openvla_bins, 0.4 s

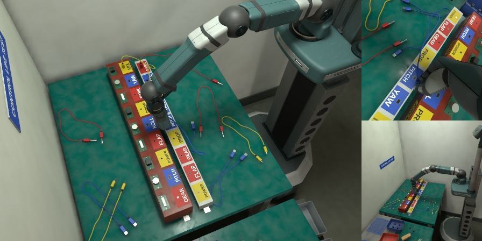R -73 -10 1383, -10 -8 99, 29 95 10, 1, tips 16 35 125, 16 59 126, 7 44 65. Base. Camera 1226, 0 -55 -83

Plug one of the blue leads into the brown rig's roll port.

121 131 125 122 114 125 0 128 128 128 128 128 128 128 128 129 128 128 128
